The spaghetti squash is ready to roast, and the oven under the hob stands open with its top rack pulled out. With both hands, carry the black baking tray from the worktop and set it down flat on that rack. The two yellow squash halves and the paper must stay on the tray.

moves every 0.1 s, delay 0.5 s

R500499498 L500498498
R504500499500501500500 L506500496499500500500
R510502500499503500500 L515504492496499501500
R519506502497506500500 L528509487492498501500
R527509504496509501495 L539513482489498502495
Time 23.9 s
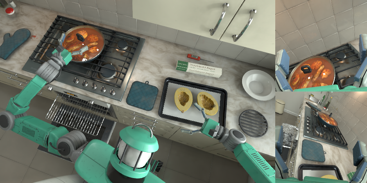C567 R557707306414507550547472584116e625671203 L421688401547507588587510452116e339729309

R532511505495511501500 L545516479487497502500
R533511505494511500486 L548518477487497503491
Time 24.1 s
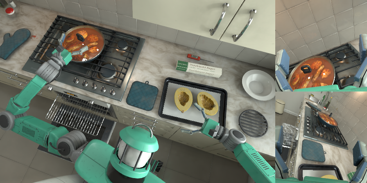C567 R557707307414507551547472584116e625671203 L421688400547508588587510452116e339728309

R533512505494512500500 L548518477487497503500
R532512505495512500475 L548519477487497502488
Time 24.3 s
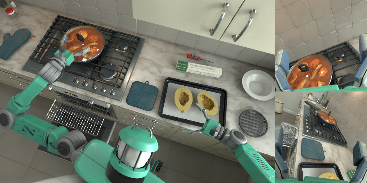C567 R561708307416508554551473582116e625671201 L427690398546513588588508453116e340726312

R533513505494512500500 L547520478488497502500
R533513506494513500485 L547520478488498503485
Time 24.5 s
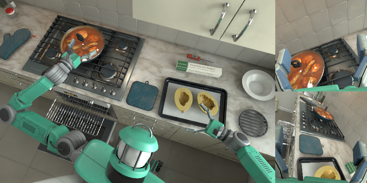C567 R568711309421509560557477579116e626673199 L436694394544522587589505454111e343721319

R532513505494513500500 L547520477489498503500
R532513505494513500483 L547520477489497503483e554470538
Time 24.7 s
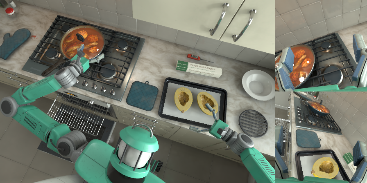C567 R575713310426512566564480575109e626673197 L446698389541531586590503456102e348714327

R532513505494514501500 L547521477490497502500
R532515505493514501483 L546521478491497502483
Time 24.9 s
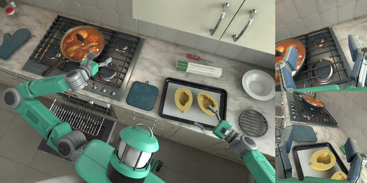C567 R582717311432515572570484570091e626674195 L456703385539539584591500458091e355707336

R531515504493514500500 L545522477492497502500
R530514504493515500487 L545522477493498502487
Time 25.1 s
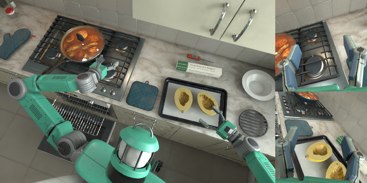C567 R589720313439518577576487563077e627674194 L466708380536547581591499460077e364699344

R530515505493516500500 L545523477494498502500
R530516505492516500495 L544522478495497502495
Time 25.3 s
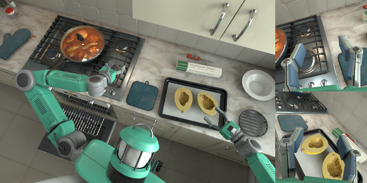C567 R596723314447522582582490556062e627675193 L477713376533553578593498462062e376694351

R530516505492516500500 L543524479496497501500e563501510
R529516505492517500500 L542525479497498501500
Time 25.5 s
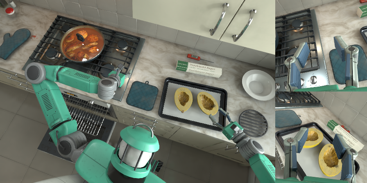C567 R603726315455526586588493548047e627675192 L486717371530558575593497465047e390689357

R527517505492517500500 L540525479499498501500
R526517504492517500500 L539524480501498500500
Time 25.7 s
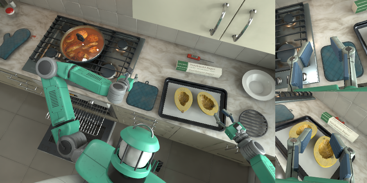C567 R609730317466530589593496537037e628676192 L496723366528562573594497466036e403686360

R525517503492518501500 L537524481502498500500
R523517503492518501500 L534525482503498500500e553504489
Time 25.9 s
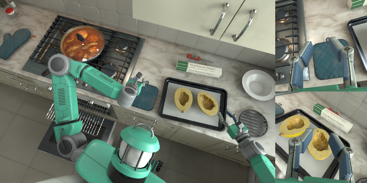C567 R616734318476536590596498527032e628677192 L506728362525565572595497469032e417686362

R520515503492516500500 L530523484505498499500e549499485
R516513503493514500500 L524519486506498499500
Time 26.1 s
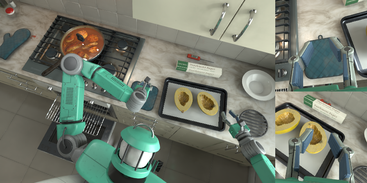C567 R622738319487541590599500514032e630681192 L515734357523566572596498471032e431687362

R511510502495512500500 L517514489505499499500
R507507501496509500500 L511510493503500499500e521500490
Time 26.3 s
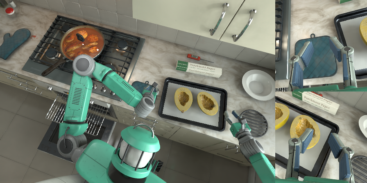C567 R628742320498547588600501501032e632687192 L524739353522565573596499472032e443688361

R503502500498505499500 L505505497502500499500
R499499500499502499500
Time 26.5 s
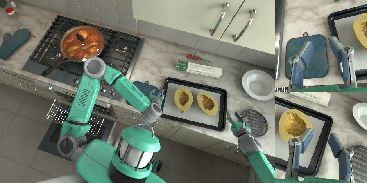C567 R633746321509552585599501489032e633690194 L531745350520562576597500474032e454688358

L498499499
R498498500
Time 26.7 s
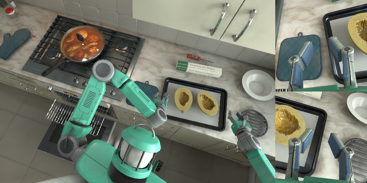C567 R636749321516555582598501480032e633691197 L535748347520559578597500475032e461689355

hold
hold
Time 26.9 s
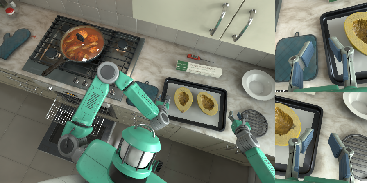C567 R638750321519557580597500476032e634691198 L537750346520557579597500476032e464688353

R498498499
R497497499 L498497499
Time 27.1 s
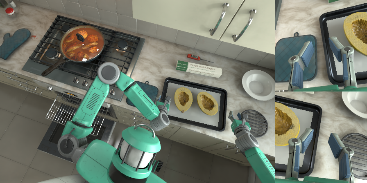C567 R638750321520557580597500476032e633691198 L537750346520557579597500476032e464689353

hold
hold
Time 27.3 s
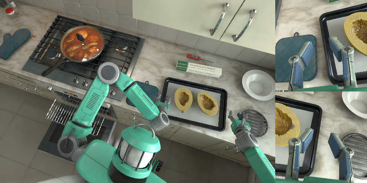C567 R638750321520557580597500476032e634691198 L537750346520557579597500475032e464689353

hold
R499504504 L499505504
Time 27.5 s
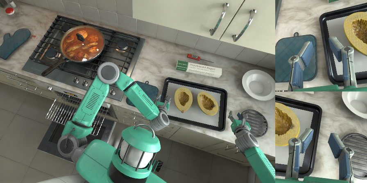C567 R638750321520557580597500476032e634691198 L537750346520557579597500475032e464689353

R500511509 L500512509
R502520515 L502521515
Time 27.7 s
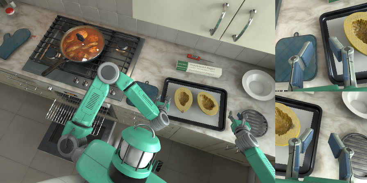C567 R637750321520557580597500476032e633691198 L537750346520557579597500475032e464688353

R504527519500500500500 L503528519
R503532519 L503532520500500500500
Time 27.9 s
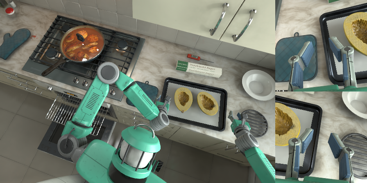C567 R637750321520557580597500476032e633691198 L537750346520557579597500475032e464688353

R502532518 L502533518
R502530515 L501531515
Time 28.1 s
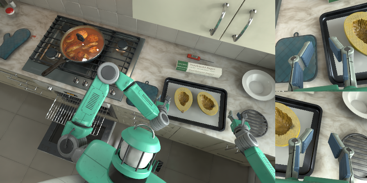C567 R637753323520557580597500476032e634692201 L537752348520557579597500475032e464690354

R501527512 L501528511
R501524508 L501525508
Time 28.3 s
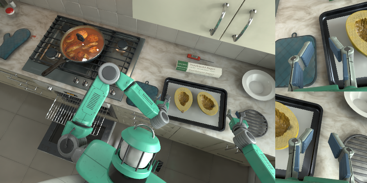C567 R639759327520557579597500476032e634695206 L538758352520557579597500476032e464694355

R500521505 L500522506
R500517503 L499518503
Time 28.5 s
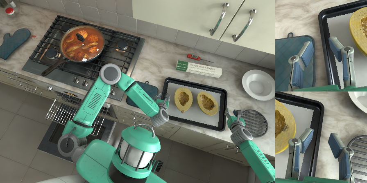C567 R640766331520558579597500476032e635699211 L539766356520557579597500476032e464698356

R499513502 L499514502
R498509501 L499509500
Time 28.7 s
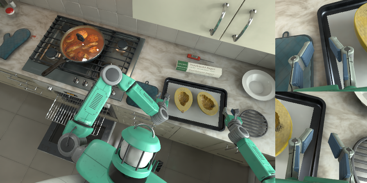C567 R640772334520558579597500476032e635704215 L540772359520557579597500476032e465702356

R499506499 L498506500
hold
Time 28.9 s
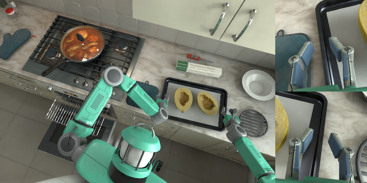C567 R641778336520557579597500476032e635708217 L540778361520557579597500476032e466705356

hold
R498498500
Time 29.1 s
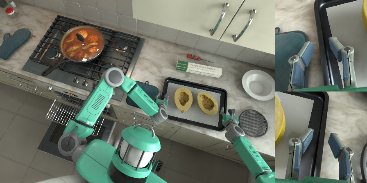C567 R641781336520557580597500476032e635711218 L540781361520557579597500476032e466708356

hold
hold
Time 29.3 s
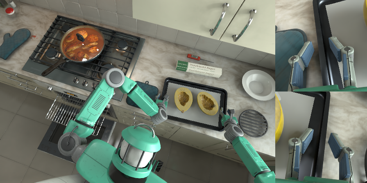C567 R641783336520557579597500476032e635712218 L540783361520557579597500476032e466709356

hold
R498498499500500500468 L499498499500500500468
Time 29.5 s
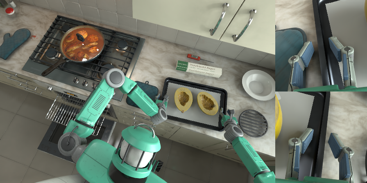C567 R641783336520557580597500476032e635712218 L540783361520557579597500476032e466709356

hold
hold
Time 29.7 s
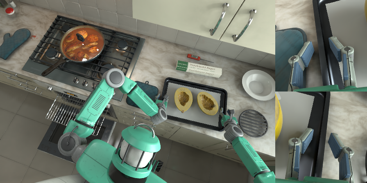C567 R641783336520557580597500476032e635712218 L540783361520557579597500476032e466709356

L498499500
hold
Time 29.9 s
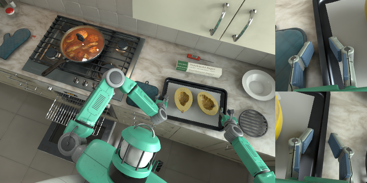C567 R641783336520557580597500476032e635712218 L540783361520557579597500476032e466709356

hold
R497496500 L498497500
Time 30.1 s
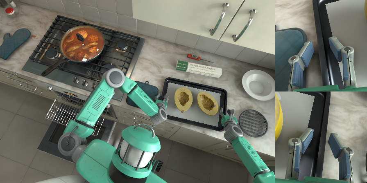C567 R641783336520557580597500476027e635712218 L540783361520557579597500476027e466709356

R497492500 L498493500
R495486498 L497487499
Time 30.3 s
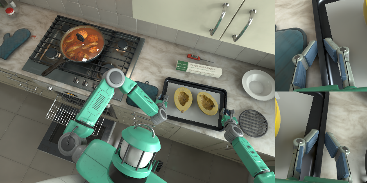C567 R641783336520557580597500475014e635712218 L540783361520557579597500476014e466709356

R492478495500500499500 L494479499501501500500
R487475489500502499500 L491477500501504500500
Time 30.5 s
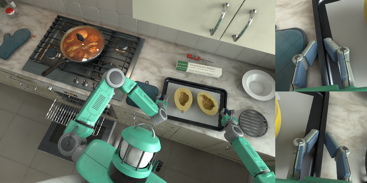C567 R641783336520557580597501475014e635712218 L540783361520557579597500476014e466709356

R481477482501505499500 L489478503501507500500
R476479476500508499500 L487481506501509500500
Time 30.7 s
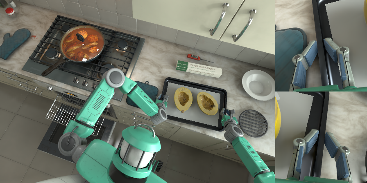C567 R641783336520558579597501475014e635712218 L540783361520558579597500476014e466709356

R471481472500510499500 L486483508501511500500
R468484471500510499500 L484483508501512500500
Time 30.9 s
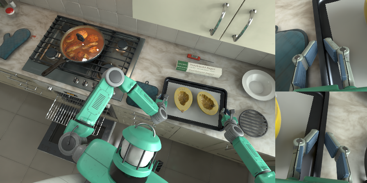C567 R639779335521558579597501474014e635709216 L539779362520558579597500475014e464706357

R465487471500510499500 L482486506501512500500
R465489472500509499500 L481489502500510499500
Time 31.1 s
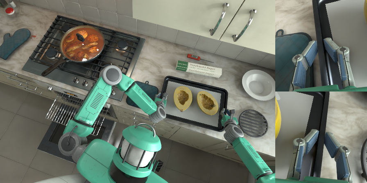C567 R637776332523558578596501470014e636708213 L537776362523558578596500471014e460703359

R465491475500507499500 L479491499500508499500
R467493479500505499500 L478492497501506500500
